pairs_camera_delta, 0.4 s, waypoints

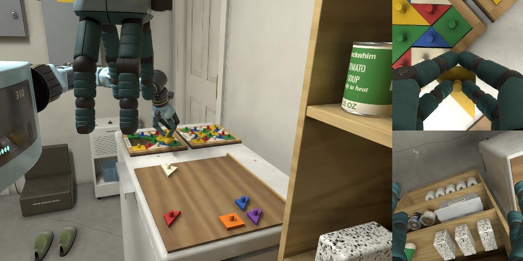R -79 -31 314, -3 95 33, -3 -33 94, 112, tips 19 -66 131, 19 66 131, -19 66 131, -19 -66 131. L -107 0 1141, 15 74 66, 92 14 -36, 0, tips 19 7 130, 19 -6 130, -19 -12 132, -19 12 132. Base. Camera 473, 2 -95 -32

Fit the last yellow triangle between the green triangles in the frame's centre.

R: position x=+0 y=+0 z=+0 rotation rx=+0.0 ry=+0.0 rz=-0.1 | L: position x=-89 y=-18 z=+95 rotation rx=+0.5 ry=-0.7 rz=+0.3 thumb thumb_x=+0 thumb_y=-2 thumb_z=-1 index index_x=+0 index_y=+4 index_z=-1 middle middle_x=+0 middle_y=+8 middle_z=-3 ring ring_x=+0 ring_y=-8 ring_z=-3 | base forward=+0 left=+0 turn_left=+0.0
